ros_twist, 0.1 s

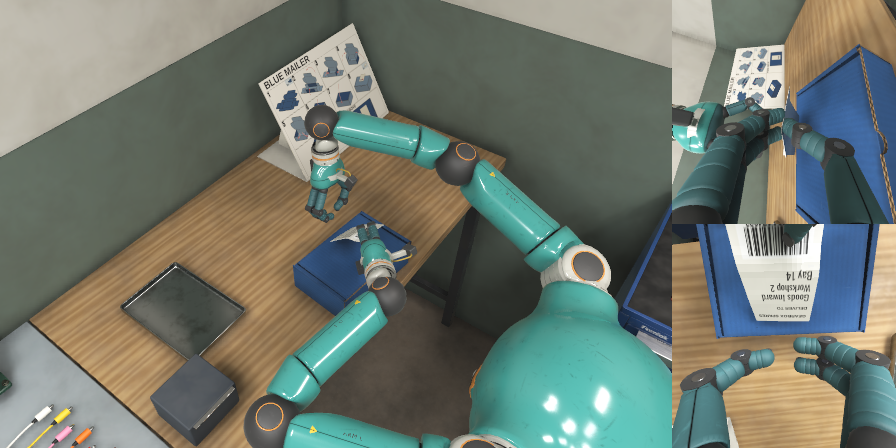R 619 -150 141, -15 7 -99, 13 99 5, 18, tips 0 -18 129, 12 17 131, -12 17 130. L 508 -129 156, 61 -74 -30, -38 6 -92, 0, tips 0 5 144, 12 -5 146, -12 -6 146. Base. Camera 94 609 1053, 39 -58 -72, -83 -56 0

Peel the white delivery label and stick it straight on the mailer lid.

right_twist: {linear: {x: 0.000, y: 0.000, z: 0.000}, angular: {x: 0.00, y: 0.00, z: 0.00}}
right_gripper: {position: 0.019}
right_thumb: {thumb_x: 0.000, thumb_y: 0.000, thumb_z: 0.000}
right_index: {index_x: 0.000, index_y: 0.000, index_z: 0.000}
right_middle: {middle_x: 0.000, middle_y: 0.000, middle_z: 0.000}
left_twist: {linear: {x: 0.026, y: -0.020, z: -0.019}, angular: {x: -0.41, y: 0.14, z: 0.17}}
left_gripper: {position: 0.000}
left_thumb: {thumb_x: 0.000, thumb_y: 0.000, thumb_z: 0.000}
left_index: {index_x: 0.000, index_y: 0.000, index_z: 0.000}
left_middle: {middle_x: 0.000, middle_y: 0.000, middle_z: 0.000}
cmd_vel: {linear: {x: 0.000, y: 0.000}, angular: {z: 0.00}}
